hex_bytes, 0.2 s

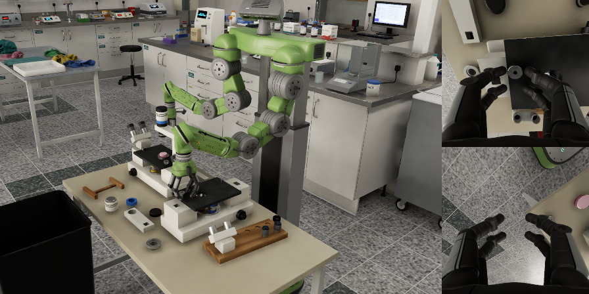R -272 878 2273, 0 100 0, 5 0 -100, 35, tips 18 -26 146, 18 25 147, -18 25 147, -18 -26 147. L -129 820 1454, 0 100 0, 84 0 55, 29, tips 19 22 146, 18 -23 146, -18 -23 146, -18 23 146. Base. Camera 976, 1 39 92, 100 -2 0

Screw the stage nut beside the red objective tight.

800800800800800800B8B8008008008008008008008008008008008008148618078057FF251D358007C67FF80083A8008008348018007CC801800800800
